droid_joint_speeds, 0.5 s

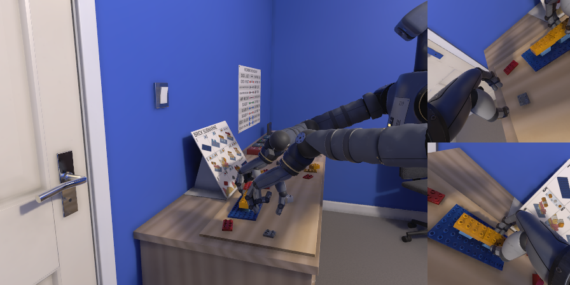R joints 65 11 -80 84 28 -84 79, 594 20 58, 0 0 -100, 99 -12 0, 25, tips 15 26 124, 22 66 126, 7 66 125, -10 43 56, -22 42 51. L joints 72 67 -87 118 47 -58 56, 520 265 101, 0 0 -100, -99 11 0, 46, tips 15 -16 124, 24 -77 125, 7 -77 125, -10 -40 66, -21 -39 59. Torso joints 668. Base. Camera 496 1068 440, 21 -96 -18, -98 -21 -1

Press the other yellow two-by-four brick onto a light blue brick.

[-0.04, 0.00, -0.02, -0.03, -0.03, 0.04, 0.01, 0.89, 0.000, 0.000, 0.000, 0.000, 0.000, 0.000, 0.000, 0.000, 0.000, 0.000, 0.000, 0.000, 0.000, 0.000, 0.000, 0.00, 0.00, 0.00, -0.01, 0.01, 0.00, -0.01, 0.52, 0.000, 0.000, 0.000, 0.000, 0.000, 0.000, 0.000, 0.000, 0.000, 0.000, 0.000, 0.000, 0.000, 0.000, 0.000, 0.000, 0.000, 0.000, 0.000]
